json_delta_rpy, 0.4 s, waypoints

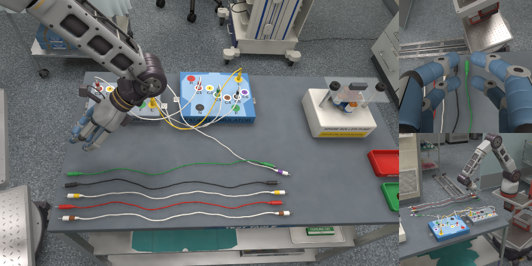R 602 -123 134, -75 -3 -66, 22 93 -29, 13, tips 18 -14 147, 18 14 147, -18 15 147, -18 -15 146. Base. Camera 705 -570 767, 25 49 -84, 93 -35 8

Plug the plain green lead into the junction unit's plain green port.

{"arm": {"position": {"x": -29.7, "y": -31.7, "z": -77.3}, "rotation": {"roll": 20.8, "pitch": 15.9, "yaw": -1.2}, "thumb": {"thumb_x": 0.0, "thumb_y": 0.1, "thumb_z": -0.3}, "index": {"index_x": 0.0, "index_y": 0.0, "index_z": -0.1}, "middle": {"middle_x": 0.0, "middle_y": 0.6, "middle_z": -0.1}, "ring": {"ring_x": 0.0, "ring_y": -0.1, "ring_z": -0.1}}}
